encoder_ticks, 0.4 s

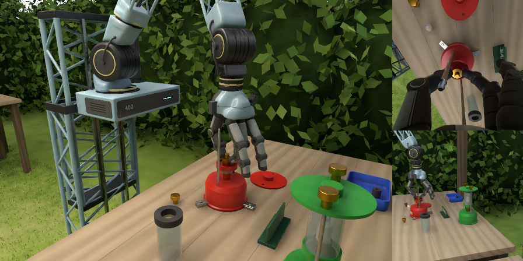R joints -14 27 -26 126 22 32 -9, 564 -72 140, -1 1 -100, 94 -34 -1, 19, tips 0 -23 175, 30 94 176, 0 19 178, -30 96 176. Torso joints 569. Camera 875 -686 426, -53 79 -31, 83 56 0
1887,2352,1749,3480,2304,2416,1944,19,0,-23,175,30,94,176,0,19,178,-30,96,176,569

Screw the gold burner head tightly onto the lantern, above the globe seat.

1848,2360,1702,3483,2342,2418,2096,3,0,4,163,30,94,176,0,-22,154,-30,95,177,569
